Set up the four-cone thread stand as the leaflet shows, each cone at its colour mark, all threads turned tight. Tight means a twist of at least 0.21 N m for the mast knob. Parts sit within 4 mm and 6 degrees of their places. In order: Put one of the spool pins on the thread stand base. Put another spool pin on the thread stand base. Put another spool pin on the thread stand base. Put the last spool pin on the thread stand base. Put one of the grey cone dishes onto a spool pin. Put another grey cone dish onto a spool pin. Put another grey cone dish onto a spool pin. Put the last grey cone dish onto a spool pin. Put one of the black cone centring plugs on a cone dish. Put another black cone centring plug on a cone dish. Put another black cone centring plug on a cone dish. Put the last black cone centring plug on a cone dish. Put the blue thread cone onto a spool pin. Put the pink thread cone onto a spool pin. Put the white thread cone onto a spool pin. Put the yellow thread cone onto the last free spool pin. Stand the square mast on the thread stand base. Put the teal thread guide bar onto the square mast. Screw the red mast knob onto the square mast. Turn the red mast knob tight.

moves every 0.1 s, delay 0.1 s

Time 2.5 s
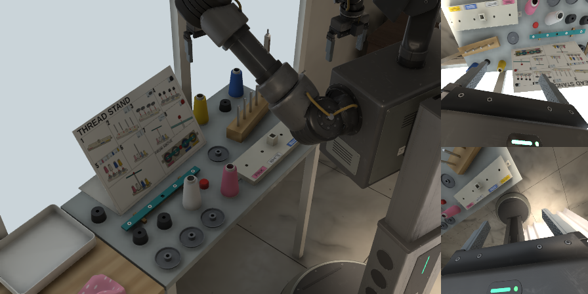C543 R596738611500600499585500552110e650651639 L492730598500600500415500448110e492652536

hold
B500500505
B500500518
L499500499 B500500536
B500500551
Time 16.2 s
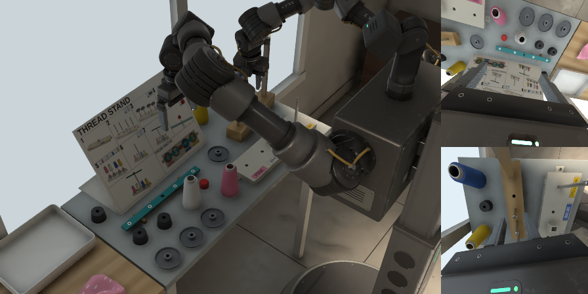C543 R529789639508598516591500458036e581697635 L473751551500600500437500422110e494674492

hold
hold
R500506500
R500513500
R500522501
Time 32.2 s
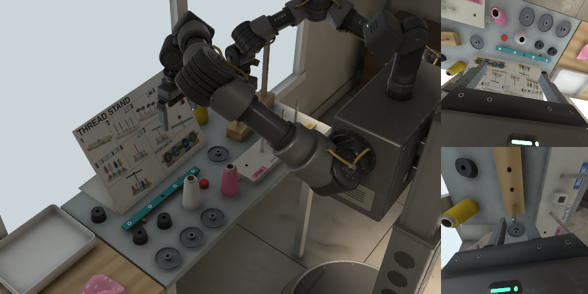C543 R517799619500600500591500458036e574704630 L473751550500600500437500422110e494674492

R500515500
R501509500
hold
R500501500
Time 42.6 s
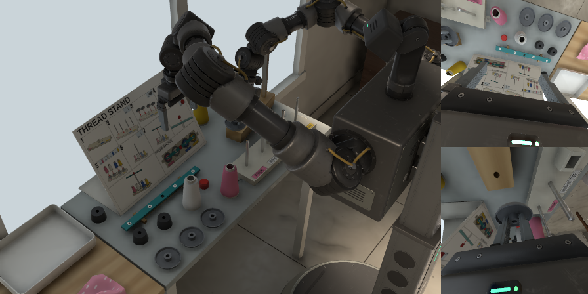C543 R516799605479588458590501457020e589717651 L473751551500600500437500422110e494673492

R550476521
R553480518e550483524
R556485515e551486521
R558489511
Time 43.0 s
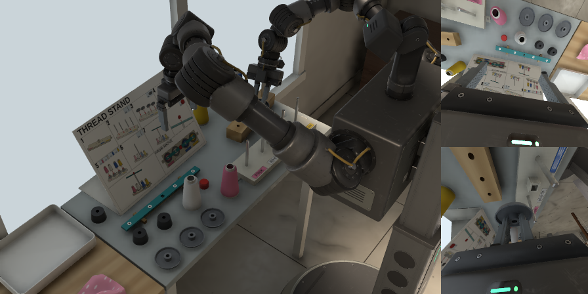C543 R535789614479588458590501457020e608710662 L473751550500600500437500422110e494674492

R559493508
R558497504
R557501501
R550503499
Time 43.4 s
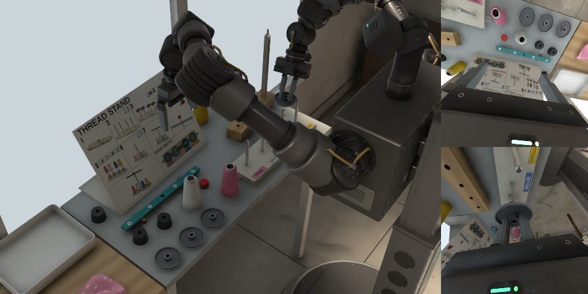C543 R558786617479588458590501457020e629708669 L473751550500600500437500422110e494674492

R539504498
R526503498
R515502499
R508501500e506497499
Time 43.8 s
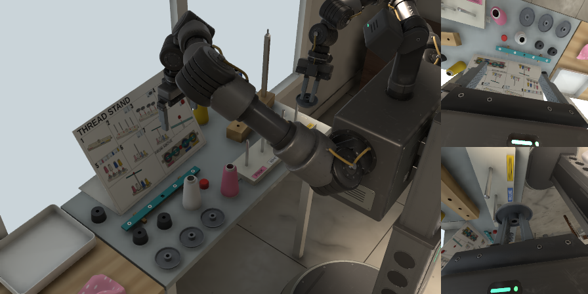C543 R574787616480588457591500458020e643710672 L473751551500600500437500422110e494674492

hold
hold
hold
hold
hold
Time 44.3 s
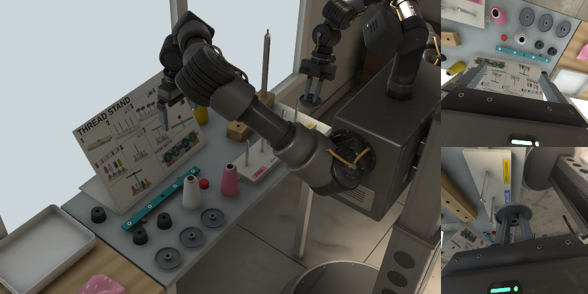C543 R576788616480588457591500458020e645709672 L473751550500600500437500422110e494674492

R496500506
R492500513
R486500523
R482501528
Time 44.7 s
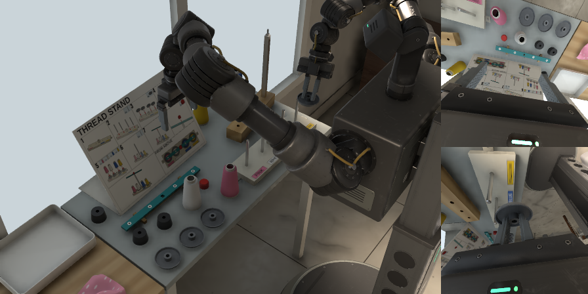C543 R574787620480588457591500458020e645710672 L473751550500600500437500422110e494674492

R483505526
R488508519
R494511510
R498512504
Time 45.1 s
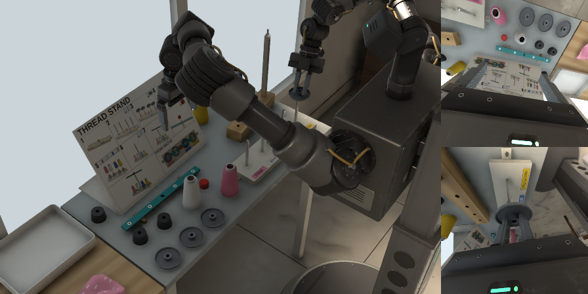C543 R569789628480588457591500458020e642711672 L473751551500600500437500422110e494674492

R500512500
R500513499
R500519500
R500527500
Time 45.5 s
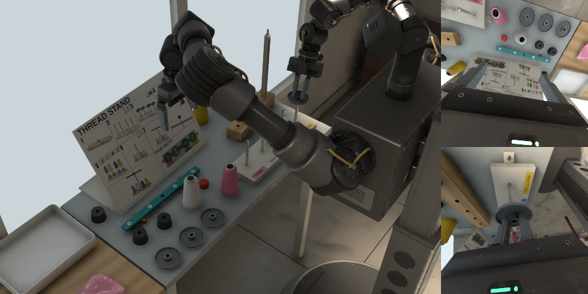C543 R568795629480588457591500458020e641714672 L473751551500600500437500422110e494674492

R500533500e493515502
R500536500
R500537500
R500536500
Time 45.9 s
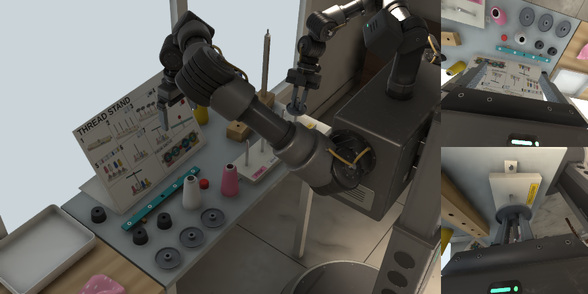C543 R568808629480588457591500458020e638720673 L473751551500600500437500422110e494673492

R500530500
R501523500
R500515500
R500509500
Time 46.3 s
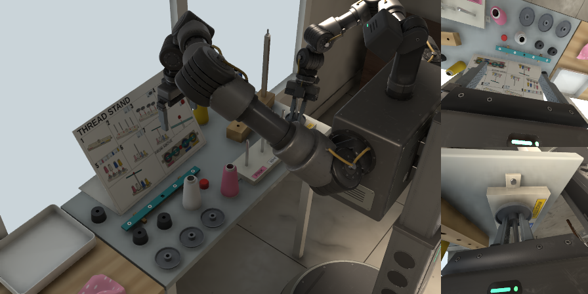C543 R568820629480588457591500458020e635727673 L473751551500600500437500422110e494673492

R500504500
hold
hold
R501503500500500500518
hold
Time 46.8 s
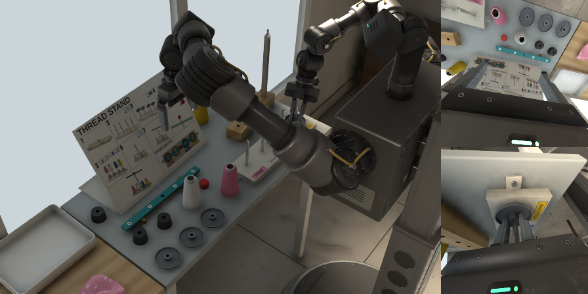C543 R568821629480588457591500458020e635729673 L473751550500600500437500422110e494673492

hold
hold
R502502499
R502496499
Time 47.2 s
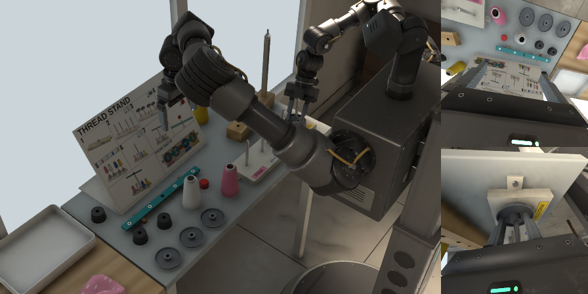C543 R568821630480588457591500458038e635729673 L473752550500600500437500422110e494674492

R502488499
R500474502501500499500
R500464506502500499500
R500461514505501498500e504469497
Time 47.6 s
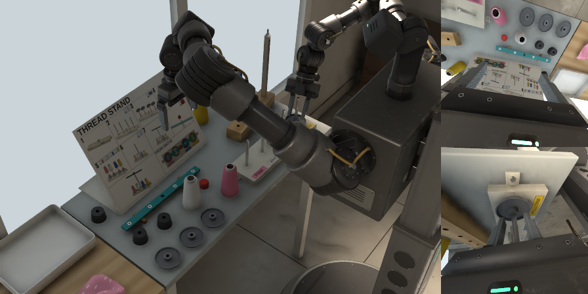C543 R568814630480589458591500458038e636726673 L473751551500600500437500422110e494674492

R501465524508502496500
R501469537511502494500
R500472546514502493500
R500474552516502492500
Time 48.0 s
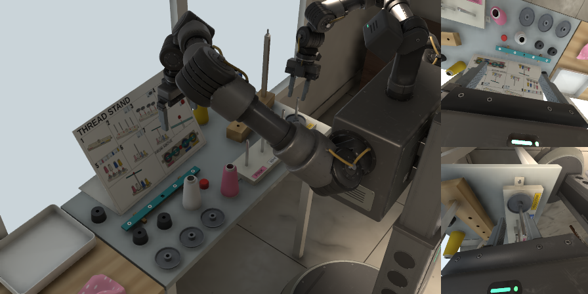C543 R568801641484594469590500456038e637714672 L473751550500600500437500422110e494674492

R501474553516503491500
R501475549515503492500
R501478544514502492500
R501483534511501494500
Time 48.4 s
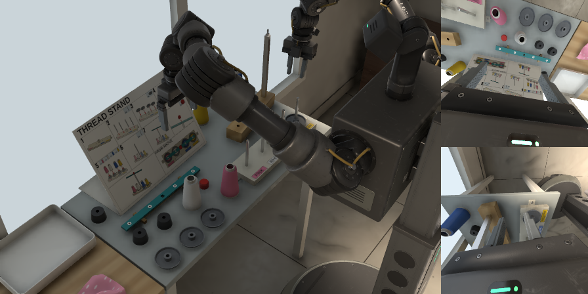C543 R569791661494599489588500452038e632703668 L473751550500600500437500422110e494674492

R500488525508501496500
R500493515506501497500
R500496509
hold
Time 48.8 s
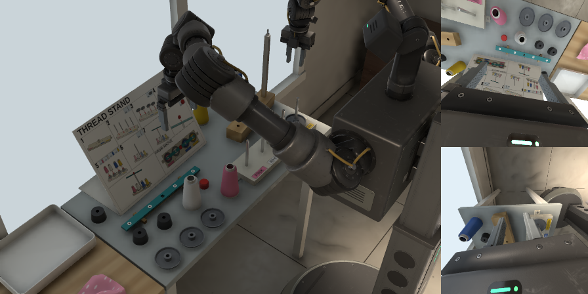C543 R569786670500600499587500451038e628698666 L473751551500600500437500422110e494674492

hold
hold
R501500500e499497499
R501495500e499492499 L500495500e500495500
R500487500e499485499 L500487500e500487500
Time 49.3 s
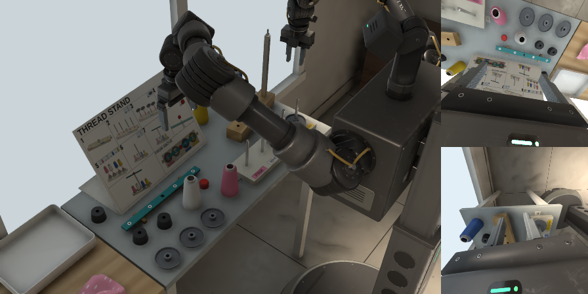C543 R569786671500600500587500451038e627697665 L473751551500600500437500422110e494674492

R500478500e500479499 L500478500e500480500
R500473500e500475499 L501473499e501476500
R500473499e501475499 L501473499e502475500
R500475499e500476499 L500475500e501476500
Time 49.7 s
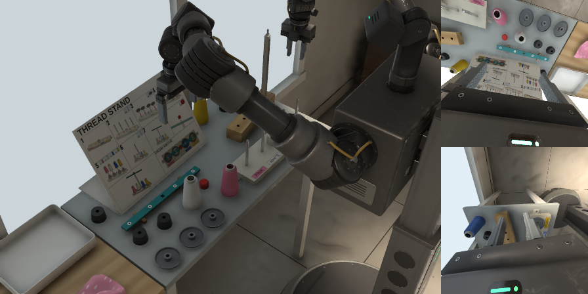C543 R569778671500600500587500451038e627690665 L473744550500600500437500422110e494667492

R500478500e500478500 L500478500e500478501
R500481500e500480501 L500481500e499480500
R500488500e499485501 L500488500e497484500
hold
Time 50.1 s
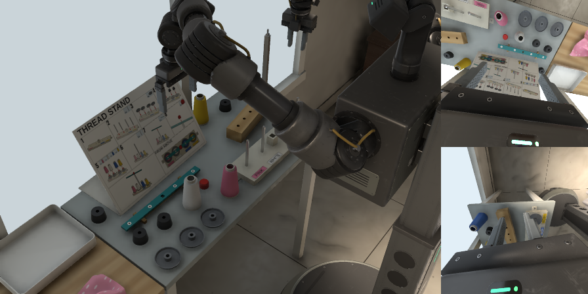C543 R569769671500600500587500451038e627681665 L473735550500600500437500422110e494658492

hold
hold
hold
hold
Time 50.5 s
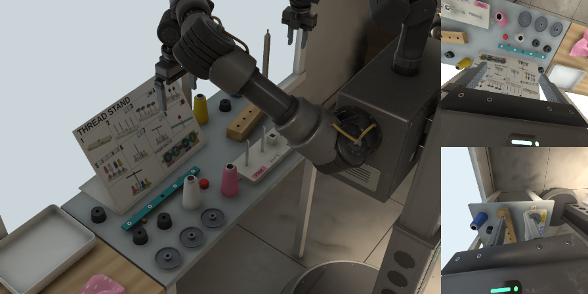C543 R569768670500600500587500451038e627679665 L473734550500600500437500422110e494656492

L500503496500498500460
L499509491499496499460
L498518483498493497460
L497526476497490495460
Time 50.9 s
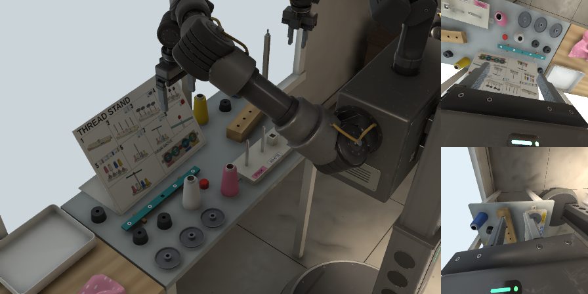C543 R569768671500600500587500451038e627679665 L473734550500600500438500421100e493657490

L496534468496486494460
L495539464496484494500
L495542461497483493500e483527473
L496542462497483492500
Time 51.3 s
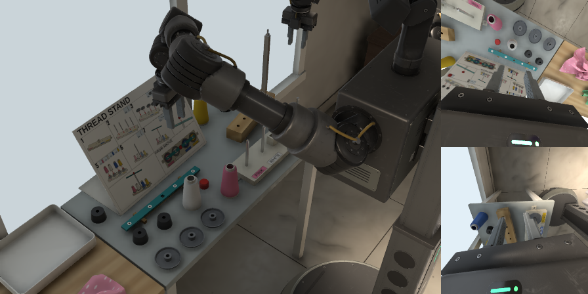C543 R569768671500600500587500451038e627679665 L471748538508600495454500411039e486665483

L496541462497483492500
L496541463498483492500
L496542463498483492500
L496542463499483492500
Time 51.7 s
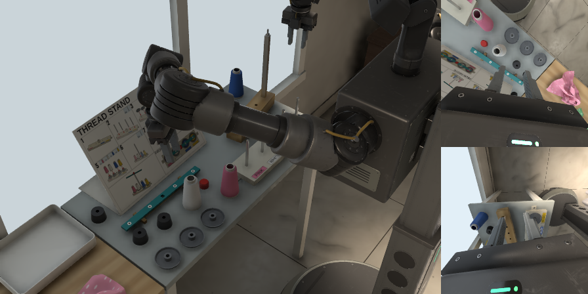C543 R569768671500600500587500451038e627679665 L470764523520598495476500403039e480677472

L495541463499483493500
L495541463500483492500
L496541464500483492500
L496542463501483492500e500541467
